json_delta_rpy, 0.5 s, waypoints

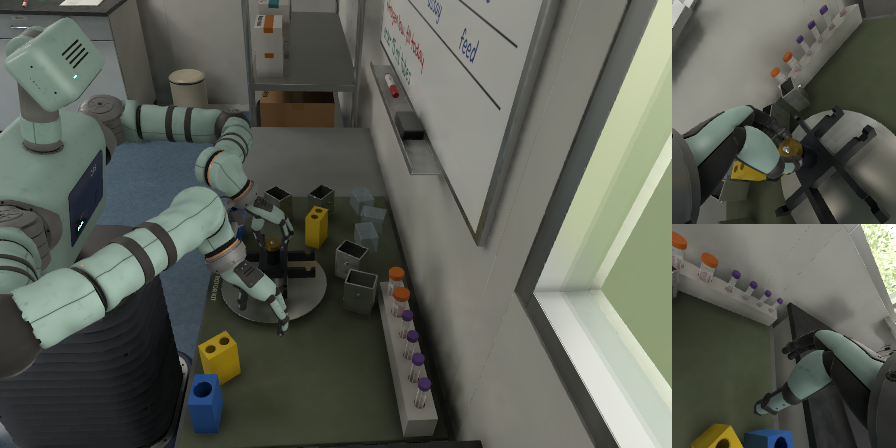R 515 -309 201, 0 1 -100, 82 -57 0, 73, tips 12 -4 105, 17 82 106, 4 82 105. L 517 -60 150, -1 0 -100, -100 3 1, 25, tips 14 -21 104, 18 -58 105, 3 -59 105. Base. Camera 581 -836 801, 7 79 -61, 100 -6 4

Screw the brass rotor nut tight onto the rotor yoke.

{"right": {"position": {"x": -0.1, "y": -0.2, "z": 0.1}, "thumb": {"thumb_x": 0.1, "thumb_y": 0.0, "thumb_z": 0.0}, "index": {"index_x": -0.1, "index_y": 0.3, "index_z": 0.0}, "middle": {"middle_x": -0.9, "middle_y": 0.3, "middle_z": 0.0}}, "left": {"position": {"x": -1.0, "y": 1.5, "z": -0.6}, "rotation": {"roll": -0.1, "pitch": -0.2, "yaw": -55.6}, "grip": 0.13, "thumb": {"thumb_x": 0.9, "thumb_y": -14.6, "thumb_z": -4.3}, "index": {"index_x": -0.6, "index_y": 11.2, "index_z": -3.1}, "middle": {"middle_x": 0.5, "middle_y": 7.0, "middle_z": -2.0}}}
